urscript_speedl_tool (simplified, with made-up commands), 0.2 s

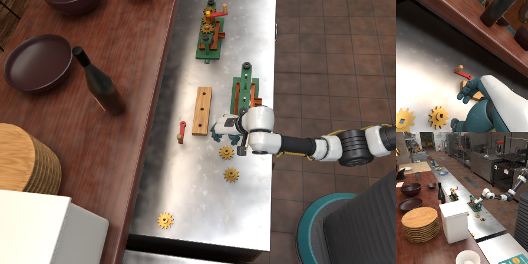R -5 962 441, 0 100 0, -91 0 41, 36, tips 15 21 125, 23 72 125, 6 73 125, -10 40 66, -22 39 59. Base. Camera 1078, -10 89 44, 99 11 0

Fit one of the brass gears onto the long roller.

speedl(in_tool([0.006, -0.001, 0.174, 0.01, -0.01, -0.01]), a=5)
rq_move(158)
set_thumb([0.000, 0.000, 0.000])
set_index([0.000, 0.000, 0.000])
set_middle([0.000, 0.000, 0.000])
set_ring([0.000, 0.000, 0.000])
set_little([0.000, 0.000, 0.000])
set_base([0.000, 0.000, 0.00])
